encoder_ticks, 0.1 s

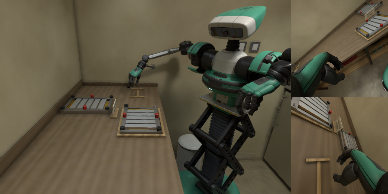R joints 83 122 -98 98 124 -42 -69, 278 -630 97, 9 -20 -98, 92 38 1, 38, tips 15 20 124, 24 74 125, 7 73 125, -10 40 66, -22 39 59. L joints 70 115 -46 136 114 -61 -2, 327 310 284, -1 0 -100, -88 48 1, 16, tips 15 -31 125, 23 -61 126, 7 -62 126, -10 -40 66, -21 -39 59. Torso joints 304. Base. Camera 944 625 573, -49 -79 -38, -86 52 3
2995,3439,936,3159,3455,1569,1258,38,15,20,124,24,74,125,7,73,125,-10,40,66,-22,39,59,2845,3351,1523,3598,3347,1350,2028,16,15,-31,125,23,-61,126,7,-62,126,-10,-40,66,-21,-39,59,304,0,0,2048

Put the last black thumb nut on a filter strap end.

2937,3430,942,3102,3409,1674,1413,38,15,20,124,24,74,125,6,73,125,-10,40,66,-21,39,59,2845,3351,1524,3598,3346,1349,2029,16,15,-31,125,23,-61,126,7,-62,126,-10,-40,66,-21,-39,58,304,0,0,2048
